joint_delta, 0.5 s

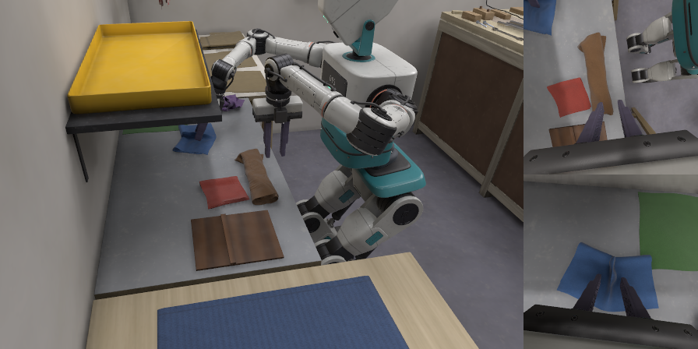R joints 96 39 -97 98 -107 78 -111, 574 -191 22, 38 -5 -93, -13 -99 0, 45. L joints 113 50 -90 114 113 -96 -24, 382 184 141, 0 -7 -100, -100 2 0, 33. Torso joints 211. Base. Camera 657 1172 756, -19 -80 -56, -97 22 1

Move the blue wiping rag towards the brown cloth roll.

R500500500500500500500483 B500500500
